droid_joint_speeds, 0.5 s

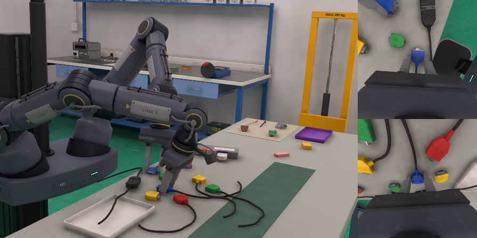R joints -14 70 16 40 -27 100 21, 563 -28 17, -34 -5 -94, 15 -99 0, 33. L joints -1 29 17 111 -18 37 -43, 440 65 17, 11 -33 -94, -95 -32 0, 33. Torso joints 387. Camera 1237 -935 480, -56 79 -23, 81 59 4

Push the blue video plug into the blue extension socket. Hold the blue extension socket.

[-0.11, -0.16, -0.01, -0.20, 0.11, 0.29, 0.20, 1.00, 0.03, -0.23, 0.13, -0.18, 0.17, 0.38, -0.08, 1.00, 0.000]
